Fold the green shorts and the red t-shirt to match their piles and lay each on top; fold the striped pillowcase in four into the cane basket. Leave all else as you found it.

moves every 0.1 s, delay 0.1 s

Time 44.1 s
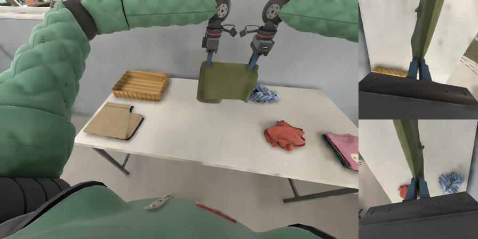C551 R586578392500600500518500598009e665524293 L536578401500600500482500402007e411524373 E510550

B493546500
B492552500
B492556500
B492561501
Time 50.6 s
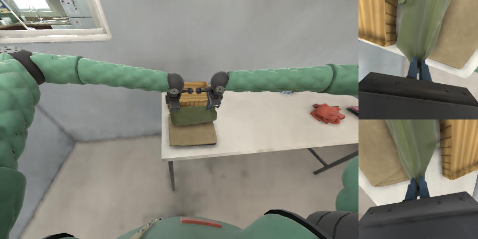C547 R542620387497594534493466594008e659544322 L492620384498594534506534406007e371540345 E495545

R501517478505500500500 L500517477506500501500
R501516478506500501500 L501516478506500501500
R502517478506500501500 L501516478505500501500
R502517478505500500500 L501517478505500501500
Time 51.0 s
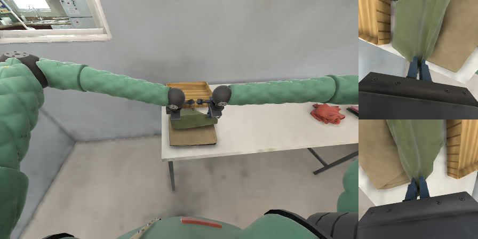C547 R543628377496590543493457590008e663550318 L492628374497590543506543410007e373545347 E495545

R501517479505501500500 L500517479505499500500
R501517479505501500500 L500517479504499500500
R501518478504500500500 L500518478504500501500e508515505
R501517478504500500500e501512498 L501517478505500501500e510513506
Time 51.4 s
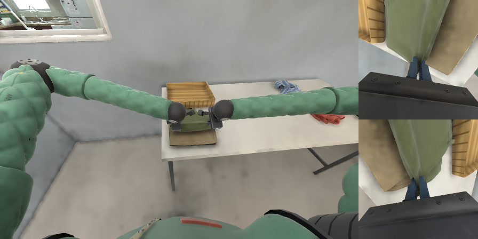C546 R543635370496588548494452587008e664555317 L493635367497588548507548412007e374550348 E495545

R501516478505500500500e502511498 L501517478505500501500
R502516478505500500500 L501516477504500501500
R501515480503500500500 L500516479503500500500
R501513482502500500500 L500512482503500500500
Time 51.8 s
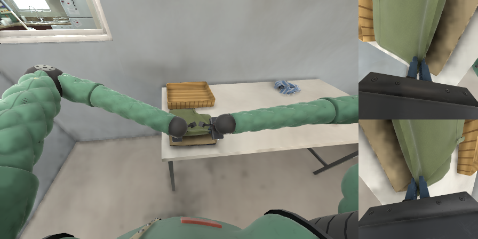C546 R544643361496584553494446584008e665560315 L493643358496585553506553416007e378556350 E495545

R500509486502500500500 L500510486
R501506490 L500506490
R501503495 L499503494
R500501497
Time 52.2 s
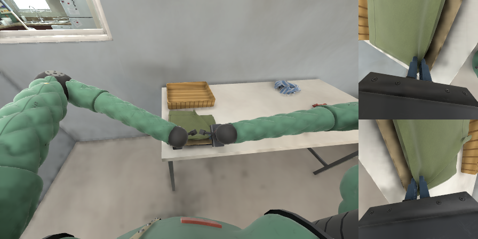C546 R544647356495583556494444583009e666564314 L494647352496583556506556417007e381561351 E495545

L499500498
hold
hold
L499499498500500500500
hold
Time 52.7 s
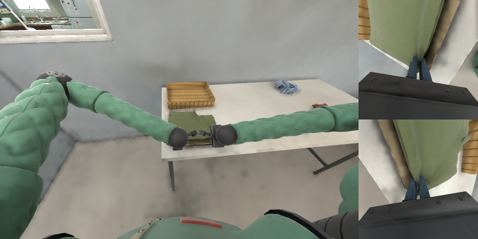C546 R544648355495583556494444582009e666565314 L494647352496583556506556417008e381561351 E495545

R500500497 L499500497498500500500
R500500496497500499500 L499501496497500500500
R501501494495500499500 L499501494495500500500
R501501493493501499500 L499501493494500499500
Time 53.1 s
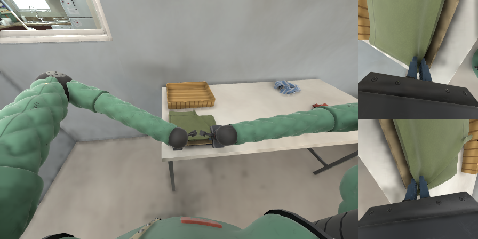C546 R544648355496583555494444583009e666565314 L494648352496584555506555417008e381561351 E495545

R500501493494501499500 L499501493494499499500
R500501495495500499500 L499501495496500500500
L499501496497500500500
hold
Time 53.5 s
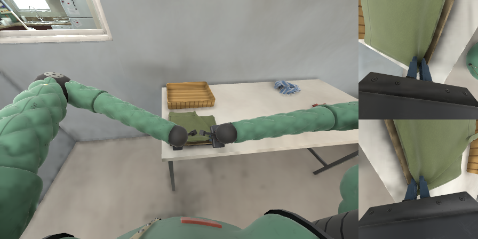C546 R545648353496587550494450586009e666564314 L494648350497587550506550414008e380562350 E495545

R500501498
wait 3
R500500499498501500507 L499501499
R500500500498501500510 L499501500498500500510
R500500501497500499500 L499500501
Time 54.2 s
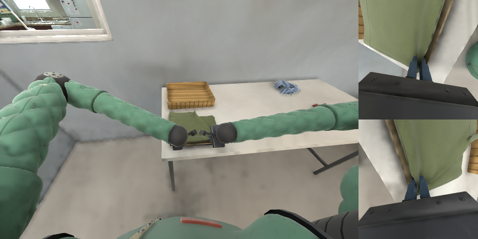C546 R545648353496587549494450587009e666564314 L494648350497587549506549413008e379562350 E495545

R500499502497500499515 L499499501497500500518e499495500
R499497502498500500500e498494504 L499498501e499496499
R499496499497500500505e498493503 L499498499497500500504
R499492494495500499500 L500493495495500500500
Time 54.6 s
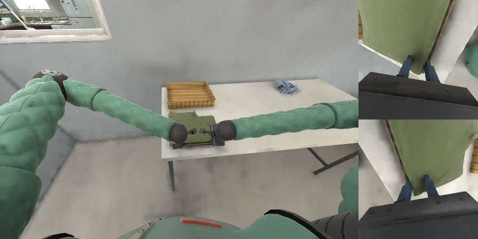C546 R545648354497588547494453588033e665562314 L494648350497589546506546412032e379560350 E495545

R500488488492500499504 L500488489493500499504
R500482485491500499500 L501482486491500499500
R500478486490500499506 L500478486490500499507
R500471489488500499500 L500470489488500499500
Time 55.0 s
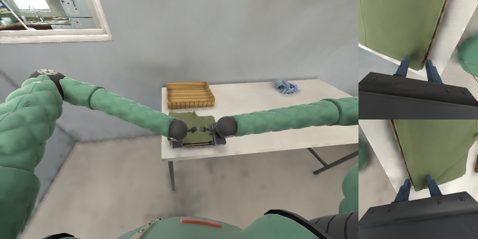C546 R545644350497592538493462592042e666559314 L494644347497593538506538408041e377558349 E495545

R500466493486500499505 L499466492486500499504
R500461497486502499500 L499461497486498498500
R501459502487504499503e498476502 L497460501487496498504e489478493
R503458511489505499500e497477502 L492459509489495498500
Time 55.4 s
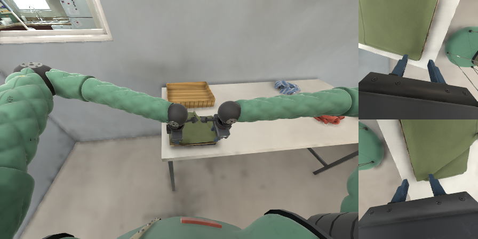C546 R545631347498598521494479598053e667551313 L494631344498598520508520402052e373551347 E495545

R506455521490506500504e498479500 L488455518490494498504
R509456527491507500500e498484500 L484456524491493499500
R511455531491508500503e496485502 L482456527492492499500
R512459530494510500500e496487502 L482459527494490499500
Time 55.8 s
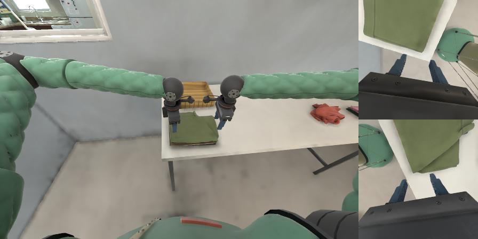C546 R548614355500600506502494600060e667542312 L490613351499600505516505402060e366541343 E495545

R513462529497513500500e498488500 L481462526497487499505
R516462529500516499500e499489499 L480462526500485500500
R518463529500516499505e498490500 L479464525500484500500
R520464531500516500500e498491500 L478465527500483500500
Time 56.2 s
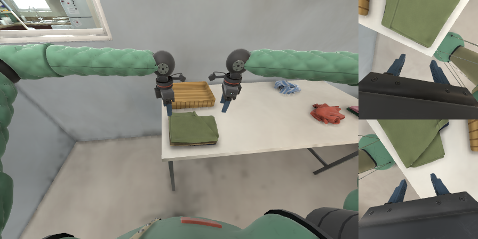C547 R555597367500600500520500598063e667536310 L483597362500600500533500406065e359534337 E495545

R521466531500516500500e499493500 L477467527500484500504
R521471529501515500500e497492501 L477471526500485501500
R519476525501513499500e497495503 L480476522500487500500
R515481519500510499500e497496504 L483481517501490500500
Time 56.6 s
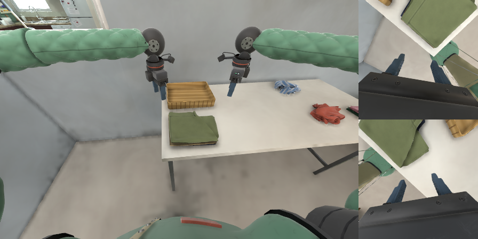C546 R563584380499600500542500591068e668532308 L474584374500600499554499416069e354528332 E495545

R510486513500507500503 L488486511501493500500
R505492506 L493493504
hold
L499499499
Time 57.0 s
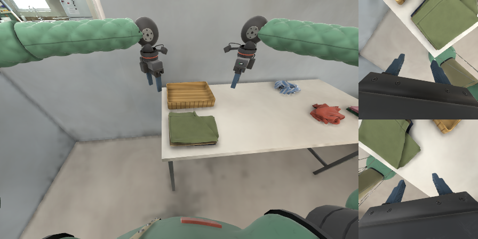C547 R569579386499600500551501586071e668531308 L469579379500600500563500422069e352526330 E495545

R499498499
hold
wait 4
L500498498
hold
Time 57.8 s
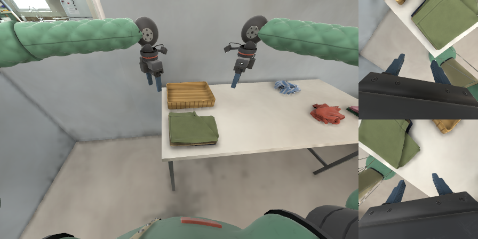C547 R569579387500600500551500586071e668531308 L469579379500600500563500422069e352526330 E495545

hold
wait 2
B500498500
B500494500
B500490500
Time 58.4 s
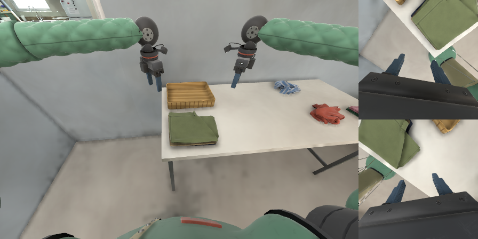C547 R569578387500600500551500586071e668531308 L469578379500600500563500422069e353526330 E495545

B501487500
B501483500
B501480500
B501476500
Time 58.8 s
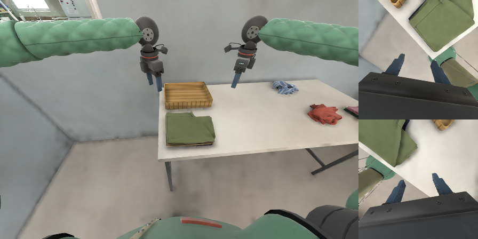C547 R569579387500600500551500586071e667531307 L470579379500600500563500422069e352526330 E495545

B501473500
B501470500
B502468500
B502464500
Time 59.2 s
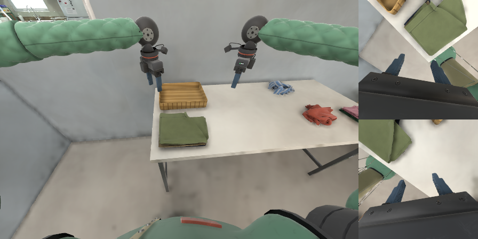C546 R569579387500600500551500586071e667531307 L469578379500600500563500422069e351526330 E495545

L499499499 B502462500
B502459500
B502455500
B502453500
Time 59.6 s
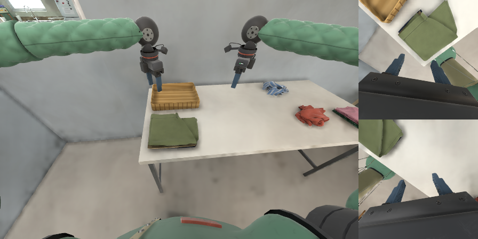C547 R569579387500600500551500586071e666531307 L469579379500600500563500422069e351526330 E495545

B502451499
B502448499
B502446500
B503445500
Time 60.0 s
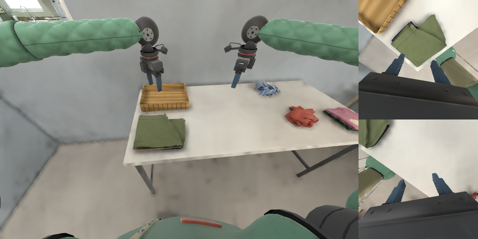C547 R569579387500600500551500586071e666531307 L469578379500600500563500422069e350526330 E495545

B503443500
B502443500
B502439500
B503440499
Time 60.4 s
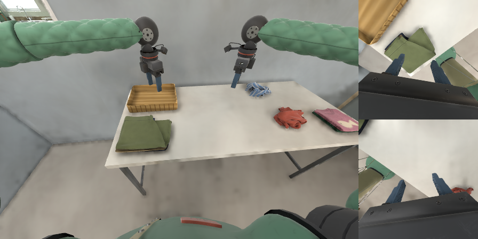C547 R569579387500600500551500586071e665531307 L469579379500600500563500422069e350526330 E495545

B503438499
B503438500
B503436500
B503436500
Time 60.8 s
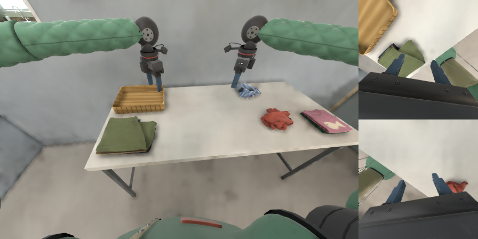C547 R569579387500600500551500586071e665531307 L469578379500600500563500422069e349526330 E495545

B503436500
B503437500
B503436499
B503437499
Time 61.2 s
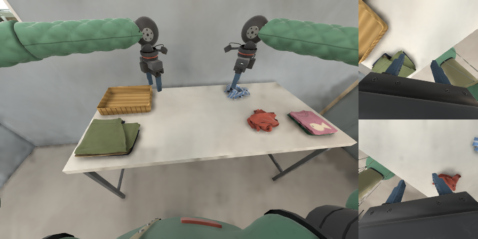C547 R569579387500600500551500586071e664531307 L469578379500600500563500422069e349526330 E495545

B503437500
B502438500
B502438500
B503441500
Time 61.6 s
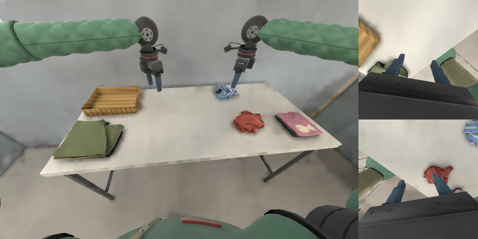C547 R569579387500600500551500586071e665531307 L469579379500600500563500422069e349526329 E495545

B503440500
B503441500
B502443500
B502446499
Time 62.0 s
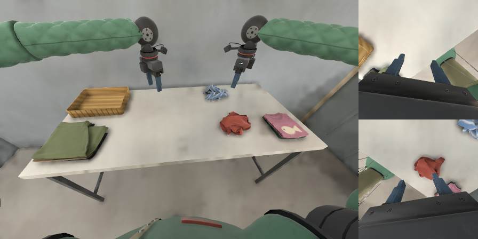C547 R569579387500600500551500586071e665531307 L469579379500600500563500422069e349526330 E495545

B502446499
B503449500
B503452500
B502454500
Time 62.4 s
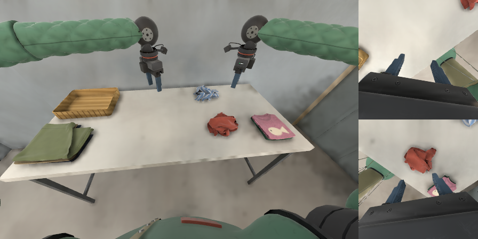C546 R569579387500600500551500586071e665531308 L469578379500600500563500422069e349526330 E495545

B502457500
B502459500
B502461500
B501465500
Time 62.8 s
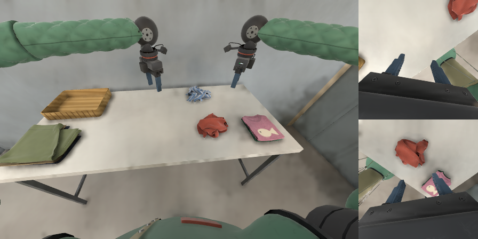C547 R569579386500600500551500586071e666531308 L469578379500600500563500422069e350526330 E495545

B501467500
B501471500
B501474500
B501477500
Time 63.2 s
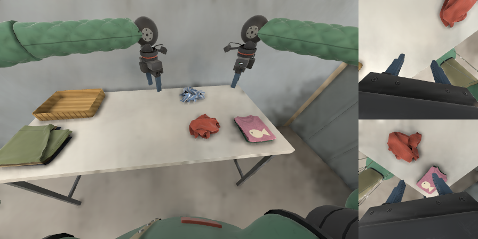C547 R568579387499600500551500586071e666531308 L469578379500600500563500422069e350526330 E495545

B501480500
B501484500
B501487500
B500491500
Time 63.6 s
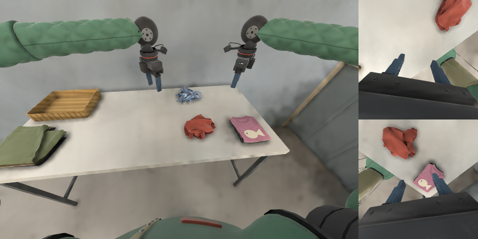C547 R569579387500600500551500586071e667531308 L469578379500600500563500422069e351526330 E495545

B500494500
hold
hold
hold
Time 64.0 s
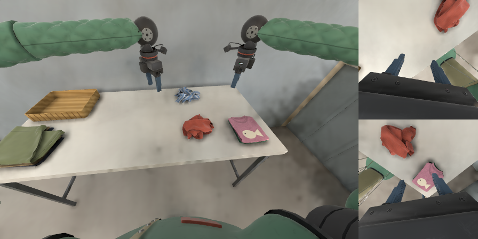C547 R569579387500600500551500586071e667531308 L469578379500600500563500422069e352526330 E495545

E494500
E481500
E469500
E471500
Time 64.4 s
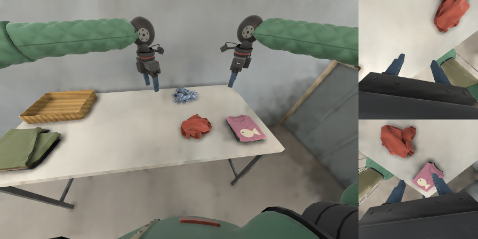C547 R563579389500600500548500588071e665531314 L463579378500600500566500425069e349526324 E493545

hold
hold
hold
hold
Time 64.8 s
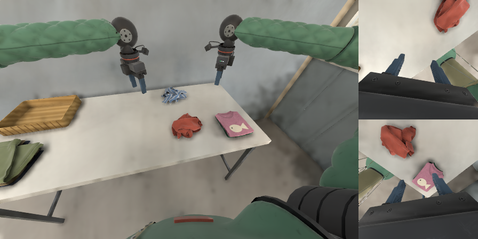C547 R549579394500600500540500592071e657531328 L451578375500600500572500431069e341526312 E488545

hold
hold
R495506497500499499503
R490516495500497497508
R484526492499495496500
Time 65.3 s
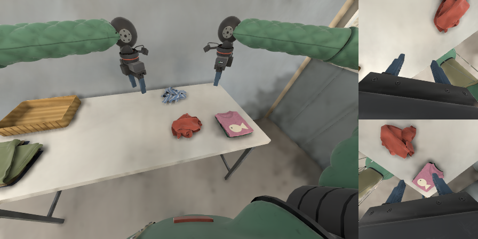C546 R548581394501600500539500592071e656531329 L451578375500600500572500431069e341526312 E488545

R480533491498493495512
R478539490498492494500e477506525
R476542489499492494507e473506527
R476543489499492494500e471508528
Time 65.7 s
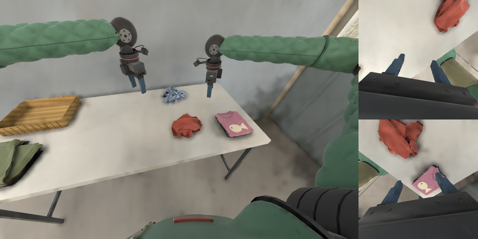C547 R539598390509600498528500596093e648534338 L451579375500600500572500431069e341526311 E488545

R476542488499492494505e468510529
R478538490499493494500
R481532491499494495500
R486524493499495496500
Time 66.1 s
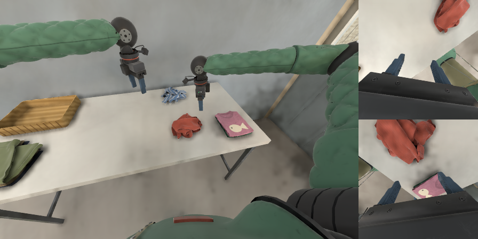C547 R531613387518598497519500598098e640536346 L451579375500600500572500431069e341526311 E488545

R490517495499496498500
R494508497500498499500
R498501498500500500503
R499498498500500500500
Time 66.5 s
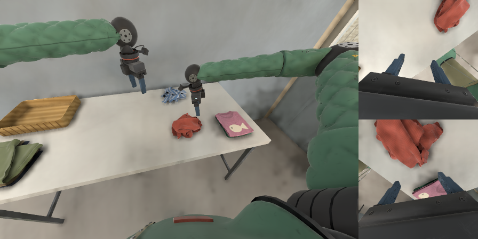C547 R527620386521598497515500599098e635539351 L451579374500600500572500431069e342526311 E488545

hold
R499499499
hold
hold
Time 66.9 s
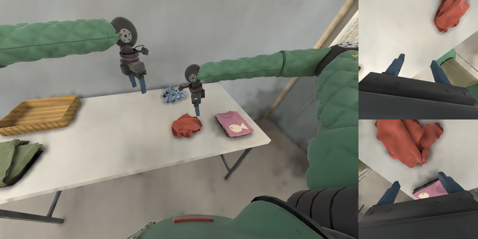C547 R527620386520598497515500599101e634539351 L451578375500600500572500431069e341526312 E488545

hold
hold
hold
R501498499
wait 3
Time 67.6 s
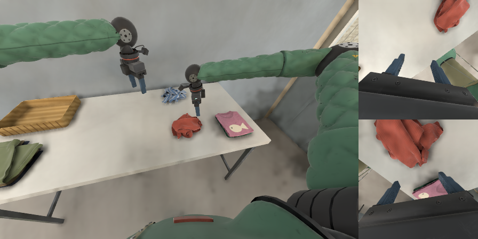C547 R528620386520598497515500599101e635539351 L451579375500600500572500431069e341526312 E488545

R503505500500497502494
R507513502500494504484
R512522505500492506500e511512493
R515527507501489507477e515515490
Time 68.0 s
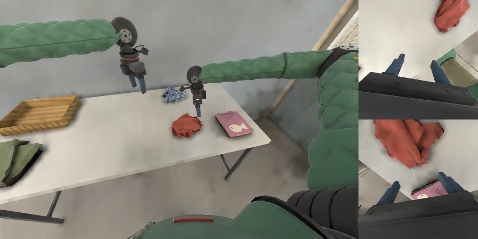C547 R529622386518598497511501599096e637541349 L451579375500600500572500431069e342526311 E488545

R515530507501487508500e516520489
R512531505500486509492e516521489
R508530503500488509500
R503529501500490507500
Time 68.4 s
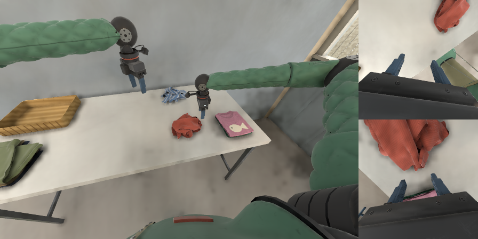C547 R535635389507600500493501600065e644548344 L451578375500600500572500431069e341526312 E488545

R500526500500494504500
R499524500
R499523499
R499521499e492510507
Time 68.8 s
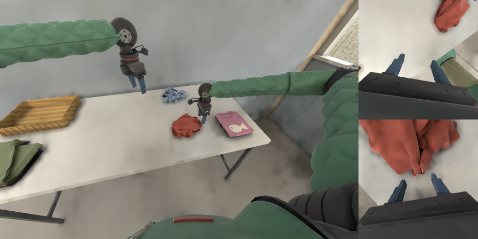C547 R536647390500600500484500599065e646554342 L451579375500600500572500431069e341526311 E488545

R499518498e492507507
R499514499
R499509499
R500506499
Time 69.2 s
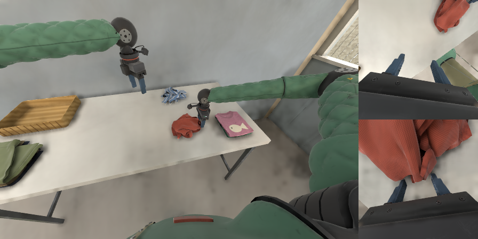C547 R536656390500600500484500599065e645557343 L451579375500600500572500431069e341526311 E488545

R499502499
hold
hold
hold
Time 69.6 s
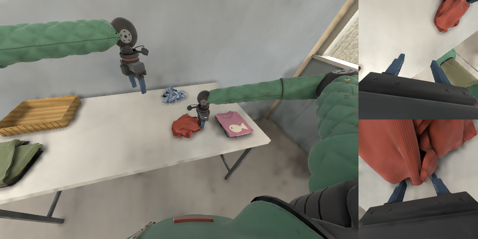C547 R536658390500600500484500599065e645558344 L451579375500600500572500431069e341526311 E488545

R500499499500500500488
hold
hold
hold
R499498498500500500488
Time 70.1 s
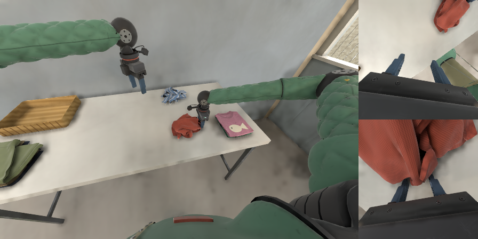C547 R536658390500600500484500599053e645558344 L451579375500600500572500431069e341526311 E488545

hold
R499499499
hold
R500499499501500500490
